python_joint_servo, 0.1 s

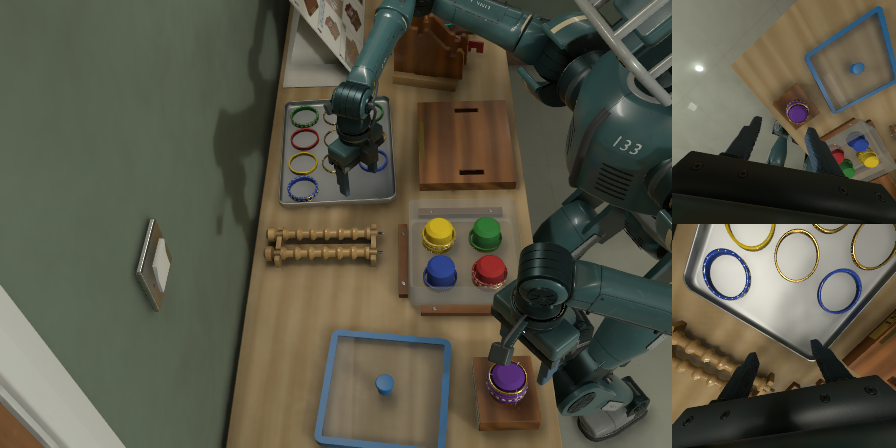R joints 114 49 -117 98 -76 80 -70, 478 -259 74, 1 0 -100, -91 -41 -1, 72. L joints 133 52 -112 90 -65 103 -130, 450 309 247, -1 0 -100, 25 -97 0, 60. Torso joints 254. Base. Camera 816 716 1209, -17 -60 -78, -92 37 -8
right.servo_j([1.989, 0.861, -2.035, 1.718, -1.323, 1.393, -1.223])
right.gripper.move(0.072)
left.servo_j([2.314, 0.916, -1.956, 1.575, -1.129, 1.799, -2.270])
left.gripper.move(0.060)
torso.move(0.254)
base.move(0.000, 0.000, 0.000)

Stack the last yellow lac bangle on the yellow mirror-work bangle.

right.servo_j([1.950, 0.898, -2.037, 1.588, -1.344, 1.401, -1.380])
